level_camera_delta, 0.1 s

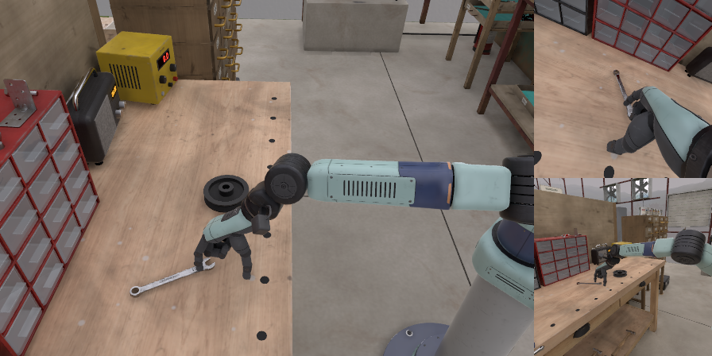R -84 670 513, -5 97 -25, -98 0 19, 54, tips 15 -1 124, 15 93 125, 6 43 74, -10 40 67, -21 39 59. Camera 705, 0 65 76, 100 0 0

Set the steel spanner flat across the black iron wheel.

R494488502500510500485t500511492i500487486m500500500r500500500l500500500
